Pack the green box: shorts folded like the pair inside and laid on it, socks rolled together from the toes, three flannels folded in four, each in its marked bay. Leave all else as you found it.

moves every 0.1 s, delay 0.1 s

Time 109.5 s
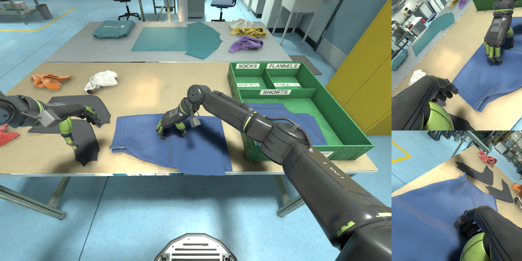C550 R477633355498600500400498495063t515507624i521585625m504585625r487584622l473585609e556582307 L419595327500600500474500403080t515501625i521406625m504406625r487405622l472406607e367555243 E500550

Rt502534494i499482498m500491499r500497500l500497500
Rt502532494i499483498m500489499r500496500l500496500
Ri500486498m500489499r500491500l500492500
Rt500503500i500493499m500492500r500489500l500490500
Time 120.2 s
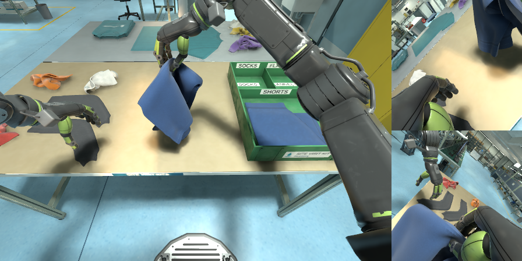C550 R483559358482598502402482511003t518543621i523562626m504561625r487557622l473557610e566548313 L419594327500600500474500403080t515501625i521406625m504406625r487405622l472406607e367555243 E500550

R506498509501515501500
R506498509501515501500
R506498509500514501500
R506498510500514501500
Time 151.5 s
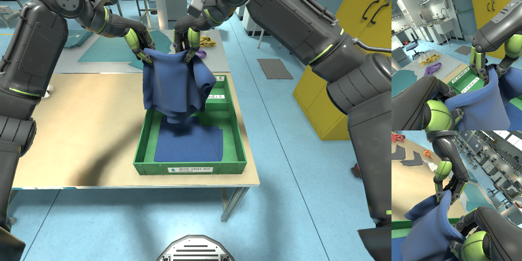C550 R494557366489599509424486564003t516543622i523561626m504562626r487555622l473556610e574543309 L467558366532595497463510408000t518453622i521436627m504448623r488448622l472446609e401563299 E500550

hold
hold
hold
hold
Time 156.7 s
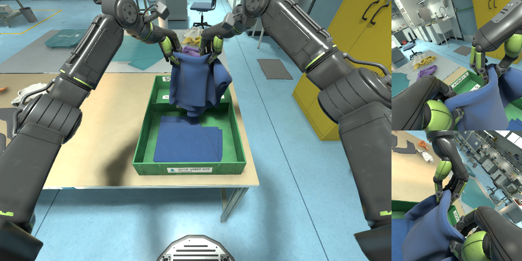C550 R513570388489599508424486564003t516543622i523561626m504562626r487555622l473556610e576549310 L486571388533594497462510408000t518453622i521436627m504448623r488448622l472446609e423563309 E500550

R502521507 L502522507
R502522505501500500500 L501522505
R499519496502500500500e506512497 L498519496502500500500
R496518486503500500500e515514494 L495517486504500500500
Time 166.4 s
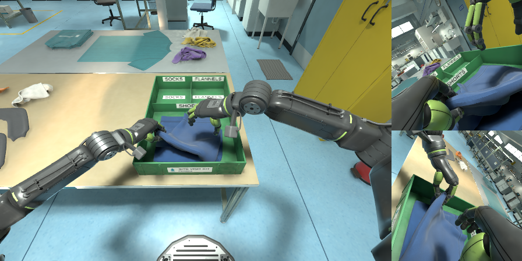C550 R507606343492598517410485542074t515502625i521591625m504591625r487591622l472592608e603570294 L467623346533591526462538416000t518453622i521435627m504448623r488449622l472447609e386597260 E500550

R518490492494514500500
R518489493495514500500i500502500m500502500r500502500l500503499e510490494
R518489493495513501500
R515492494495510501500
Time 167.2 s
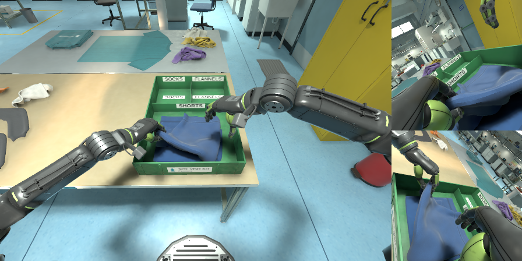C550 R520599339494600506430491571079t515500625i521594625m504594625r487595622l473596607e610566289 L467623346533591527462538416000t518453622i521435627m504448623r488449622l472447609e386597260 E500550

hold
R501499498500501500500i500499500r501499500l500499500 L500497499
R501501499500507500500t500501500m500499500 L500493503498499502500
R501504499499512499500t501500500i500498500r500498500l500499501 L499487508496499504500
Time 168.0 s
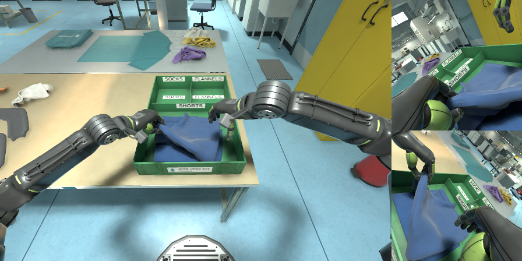C550 R521602339496600504449494586072t515504625i521590625m504592625r487592622l473593608e608567291 L466618351526595519462528412000t518453622i521435627m504448623r488449622l472447609e388594268 E500550

R502505499498515499500t500504500i500496500m500497500r500498500 L499484510495499504500
R502504499498515498500t500508500i500494500m500495500r500498500l500498501 L499484510495499505500
R502504499499515498500t500499500i500501500m500499500 L499484511495499505500
R502505499499515499500t500498500i500501500m500499500r500498500l500498501 L499484511495499504500
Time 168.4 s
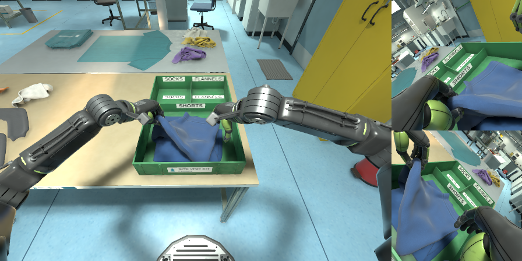C550 R522604339498600502466497594063t515509625i521585625m504588625r487590622l473592608e604569293 L466612354520597513461520410000t518453622i521435627m504449623r488449622l472447609e391590277 E500550

R502505499498516499500i500502500r500498500 L499485510494499504500
R502504499498515499500 L499486509495499504500
R501502499499509499500 L499490505497500503500
L499495501t502472483
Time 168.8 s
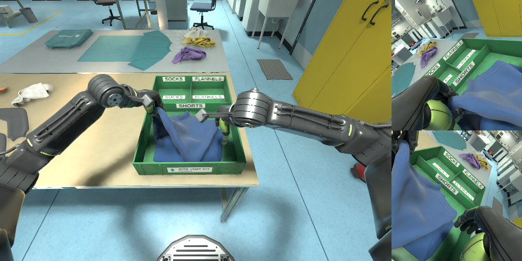C550 R523607338499600500489500599065t515507625i521587625m504587625r488588622l473590609e600571296 L465607359514599505461510408000t518453622i521436627m504449623r488449622l472447609e396586284 E500550

hold
R500499498
hold
hold
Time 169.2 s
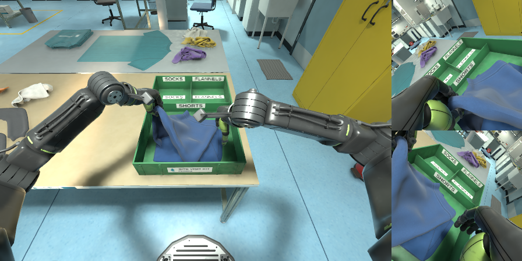C550 R523607338500600500491500600065t515507625i521587625m504587625r488587622l473590609e599571297 L465606359512599504461509408000t518453622i521436627m504449623r488449622l472447609e396585286 E500550

L500499500
R499499499 L500500500
hold
R500499499
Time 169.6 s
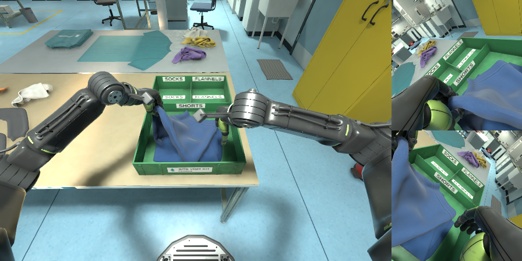C550 R522607338500600500491500600065t515507625i521587625m504587625r488587622l473590609e599571297 L465606360512599505461509408000t518453622i521436627m504449623r488449622l472447609e396585285 E500550

L500498499
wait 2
R493501499501506503500m500499500r500499500l500499500e494501504 L500498499500500497500
R486503498501512506500t500503500i500497500l500498500 L499499499500500494500
R482504498501514507500t500501500i500499500m500498500r500499500 L498499499500500492500
R482504498501514506500t500507500i500496500m500498500r500498500l500499500 L498498499500500492500
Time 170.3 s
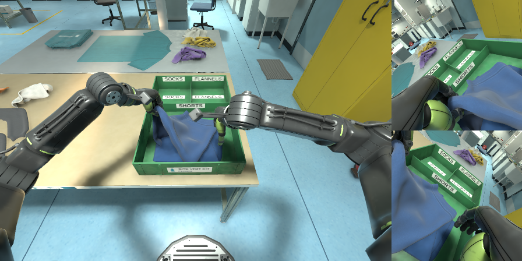C550 R519608338496600501500499600064t515507625i521586625m504587625r488587622l473588609e596572298 L465606360516599504461511408000t518453622i521436627m504449623r488449622l472447609e395586284 E500550

R482504499502514506500t500499500i500499500m500499500 L498499498500500493500
R483503499502513507500t500506500i500495500m500498500l500499500 L499499499500501493500
R483504498502513507500t500499500i500501500m500499500 L500499499500501492500
R483504498502514507500i500501500r500499500l500499500 L499499499500500492500
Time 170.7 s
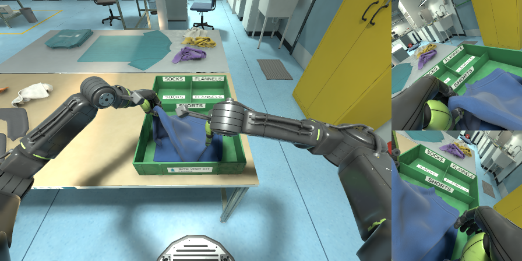C550 R511610338486599505520498598058t515511625i521583625m504585625r488585622l473587609e588577301 L465606360527596504462515409000t518453622i521436627m504449623r488449622l472447609e394588281 E500550

R483504498501514507500m500499500 L499498499500500493500
R483505498501514506500 L499498499500500493500
R484512498501513504500e477510503 L500498499
R485520499501512502500 L500499498500500498500e498498499
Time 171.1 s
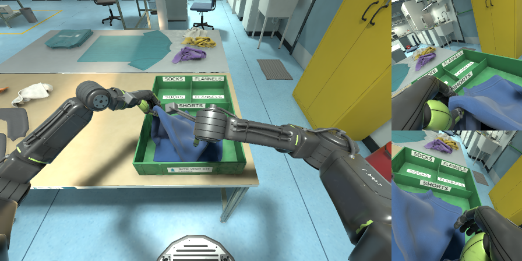C550 R503612338478597510541500591058t515510625i521584625m504584625r488584622l473586609e578583302 L465606360538592504463519409000t518453622i521436627m504449623r488449622l472447609e392589278 E500550

R486524500501511501500
R487524499501511501500
R487523499502512502500
R487523499502511502500
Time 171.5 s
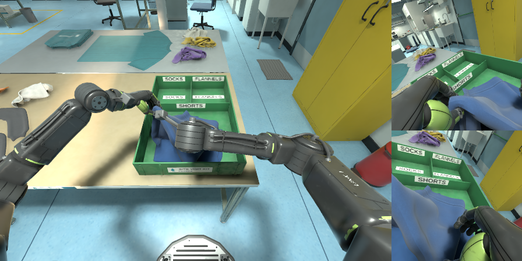C550 R497622339477596515556500583058t515510625i521584625m504583625r488584622l473586609e569589302 L465606360540592504464520409000t518453622i521435627m504449623r488449622l472447609e392589278 E500550

R491519500501507501500
R495515501
R498513502500500500500
R498513502
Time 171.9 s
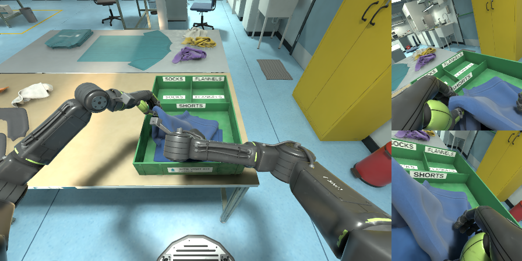C550 R492631339478596519565500576058t515510625i521584625m504583625r488584622l473586609e562594300 L465606360540592504464520409000t518453622i521435627m504449623r488449622l472447609e392589278 E500550

R498512501e497501500
R497512501
R498512502 L501498499
R498512501
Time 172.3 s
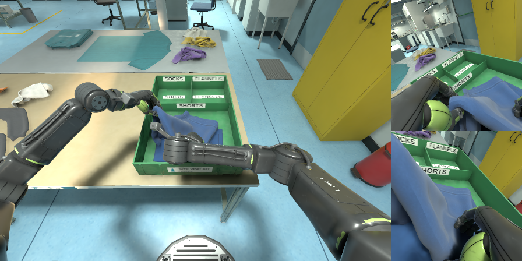C550 R491636340478596519564500577058t515510625i521584625m504583625r488584622l473586609e561595299 L465606360540592504464519409000t518453622i521435627m504449623r488449622l472447609e392589278 E500550

R499507500
hold
hold
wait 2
R502499500
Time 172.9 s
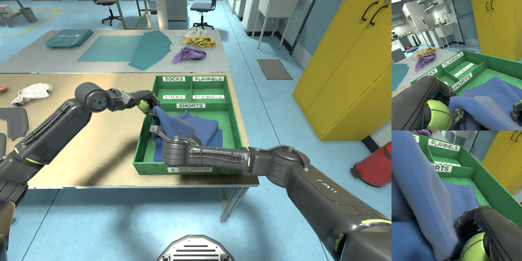C550 R490640341478596519564500577058t515510625i521584625m504583625r488584622l473586609e560596299 L465606360540592504464520409000t518453622i521435627m504449623r488449622l472447609e392589278 E500550

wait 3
Rt500500499
hold
hold
Rt500501500i500499500r500494500l500495500
Rt501515499i500493499m500496499l500494500
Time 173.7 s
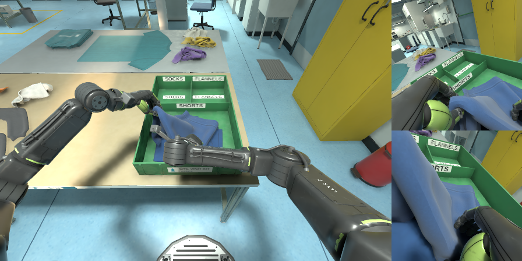C550 R490640341478596519564500577058t515510624i521584625m504583625r488584622l473586609e560596299 L465606360540592504464520409000t518453622i521435627m504449623r488449622l472447609e392589278 E500550

Rt502527496i500486499m500493499r500495500
Rt502531494i500483498m500490499r500496500l500497500
Rt501520495m500491499r500494500l500494500
Rt500505499m500493499r500491500l500491500
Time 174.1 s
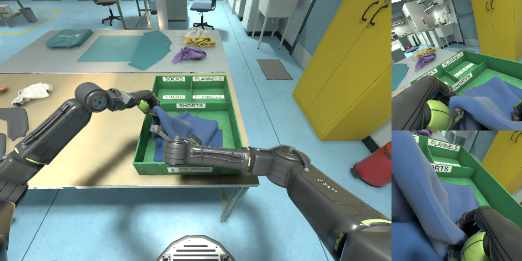C550 R490640341478596519564500577019t517538620i521568624m504575624r488577622l473579609e560596299 L465606360540592504464520409000t518453622i521435627m504449623r488449622l472447609e392589278 E500550

Rt499497502i500497500m500495500r500492500l500492500
Rt499492503i500501501m500499501r500497500l500497500
Rt499486503i500506501m500503501r500503500l500503500
Rt499483503i500508501m500505501r500506500l500506500
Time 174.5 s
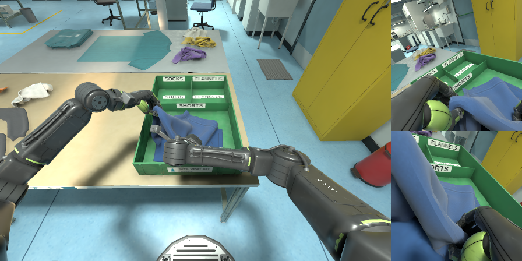C550 R490640341478596519564500577016t516536621i521566624m504569624r488569622l473571609e560596299 L465606360540592504464520409000t518453622i521435627m504449623r488449622l472447609e392589278 E500550

Rt499487502r500505500
Rl500503500 L502498499
hold
L501498498
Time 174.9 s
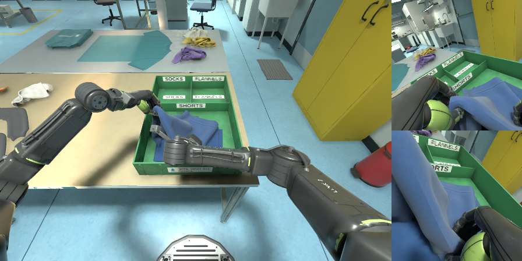C550 R490640341478596519564500577039t515520624i521574625m504574625r488575622l472577609e560596299 L465606360540592504464520409000t518453622i521436627m504449623r488449622l472447609e392589278 E500550

Rt500502500r500495500l500495500
Rt501511499i500496500m500498500r500494500l500494500
Rt502521496i500491499m500495499 L501498499
Rt502525492i499487497m500493498
Rt502523492i499487497m500492498r500497500l500496500
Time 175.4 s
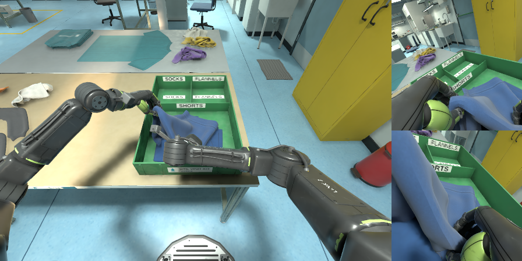C550 R490640341478596519564500577026t515530623i521570625m504572625r488569622l472572609e560596299 L465606360540592504464520409000t518453622i521435627m504449623r488449622l472447609e392589278 E500550

Rt501511496m500494499r500496500l500496500
Rt501509497i500491498m500495499r500495500l500495500
Rt502510497i500490498m500495500r500496500l500496500
Rt502514494i500488497m500494499r500496500l500496500
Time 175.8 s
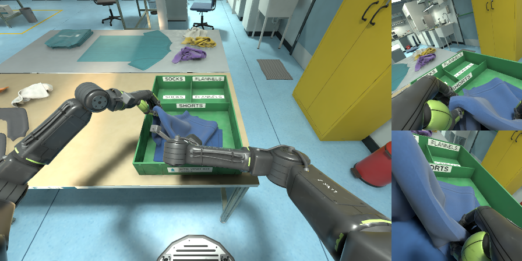C550 R490640341478596519564500577006t516543619i520563624m504565623r488565622l472567609e560596299 L465606360540592504464519409000t518453622i521435627m504449623r488449622l472447609e392589278 E500550

Rt503518491i500485495m500492498
Rt503520490i499484494m500491497r500497500l500497500
Rt503521489i499483494r500497500
Rt503522489i499482494m501491497l500498500
Rr500498500l500498500
Rt503523489i500481493m501490497r500498500
Rt503523488i499480492r500497500l500498500
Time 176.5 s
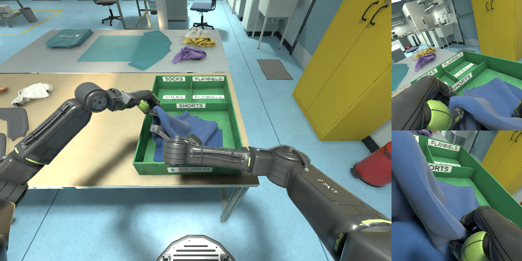C550 R490640341478596519564500577003t516544620i521563625m504562625r488560622l472561609e560596299 L465606360540592504464520409000t518453622i521435627m504449623r488449622l472447609e392589278 E500550

Rm500489496
Rt503524487i499479492r500497499l500498500
hold
R502499499
Rt503525487
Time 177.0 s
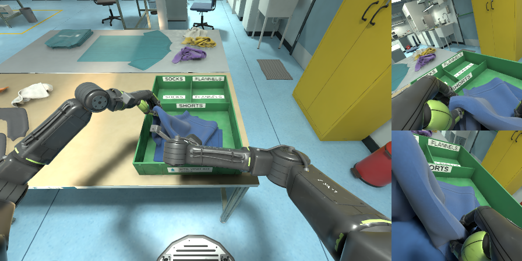C550 R490640341478596519564500577003t517544621i522563625m504562625r487558622l472558609e560596299 L465606360540592504464520409000t518453622i520435627m504449623r488449622l472447609e392589278 E500550

Ri498479492
Rm500489496
Rm500488495r500498500
Rt503525486i499477491l500499500
Rr500497499
Rt503526486
R503496501500498500500 L501497499
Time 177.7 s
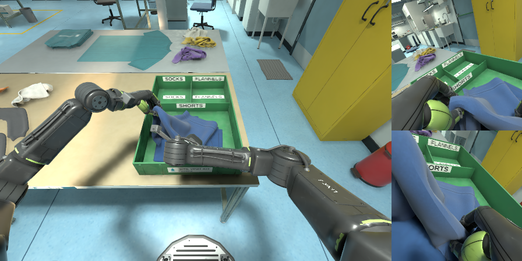C550 R491640341478596519564500577002t517544621i521563626m504561626r487557622l472557609e560596299 L465606360540592504464520409000t518453622i520435627m504449623r488449622l472447609e392589278 E500550

R508489505500494498500 L502494501499500501500
R513482509500490497500m501488495 L502490502498500502500
R515479511500489497500 L502489503498500502500
R515479511500489497500 L502490503498500502500
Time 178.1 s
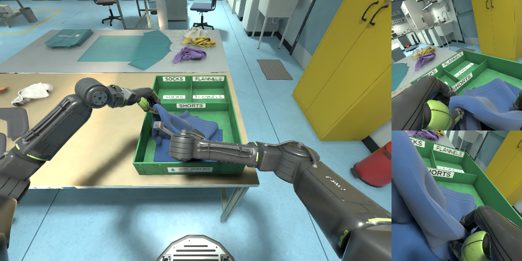C550 R494635344479596516556498583002t517544621i521563626m504561626r487556622l472557609e565593300 L465603361538593502463517409000t518453622i520435627m504449623r488449622l472447609e393588280 E500550

R514480511499488497500l501499500 L502490503498500502500
R514480511499488496500e519480506 L502490502499500502500
R514479510500489496500e518480506 L501490502499500502500
R514479510500489497500e518482504 L501490502498500502500
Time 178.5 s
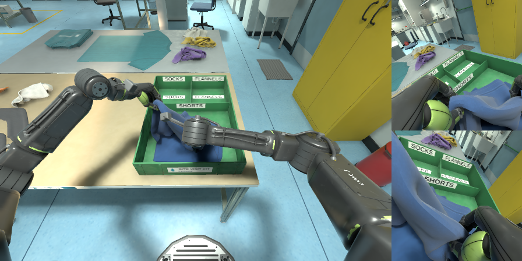C550 R499628348482597512542497590002t517544621i521563626m504561626r487555622l473556609e573586302 L465601362536593500463514408000t518453622i520435627m504449623r488449622l472447609e394586283 E500550

R515480511500488497500 L502490503498500502500
R513479511500489497500 L502489503499500502500
R510478510501490497500 L502488503
R506476509502491498500 L501487503501499501500
